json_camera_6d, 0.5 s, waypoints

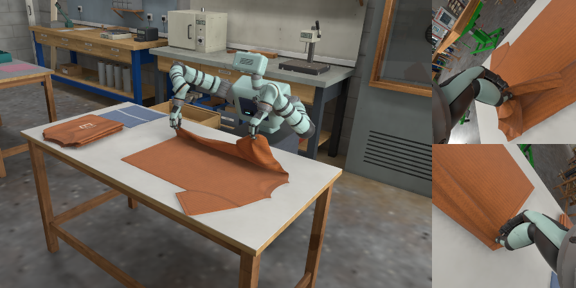R -197 -89 1946, 16 78 60, -59 57 -57, 0, tips 14 34 103, 18 47 105, 3 46 104. L 168 -32 1614, 3 88 48, 60 -40 69, 0, tips 14 -35 103, 18 -47 104, 4 -45 103. Base. Camera 1575, 3 -92 -40
{"right": {"position": [-0.197, -0.089, 1.946], "rotation": [0.789, 0.266, -0.555, -0.593, 0.567, -0.572], "gripper": 0.000, "thumb": [0.014, 0.034, 0.103], "index": [0.018, 0.047, 0.105], "middle": [0.003, 0.046, 0.104]}, "left": {"position": [0.168, -0.032, 1.614], "rotation": [-0.798, -0.268, 0.540, 0.602, -0.399, 0.692], "gripper": 0.000, "thumb": [0.014, -0.035, 0.103], "index": [0.018, -0.047, 0.104], "middle": [0.004, -0.045, 0.103]}, "base": [0.000, 0.000, 0.000]}

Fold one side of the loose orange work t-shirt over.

{"right": {"position": [-0.209, -0.072, 1.936], "rotation": [0.790, 0.267, -0.553, -0.580, 0.618, -0.530], "gripper": 0.000, "thumb": [0.018, 0.067, 0.083], "index": [0.016, 0.024, 0.093], "middle": [0.004, 0.036, 0.099]}, "left": {"position": [0.127, 0.014, 1.580], "rotation": [-0.742, -0.284, 0.608, 0.666, -0.422, 0.615], "gripper": 0.000, "thumb": [0.018, -0.065, 0.084], "index": [0.016, -0.025, 0.092], "middle": [0.004, -0.037, 0.099]}, "base": [0.000, 0.000, 0.000]}
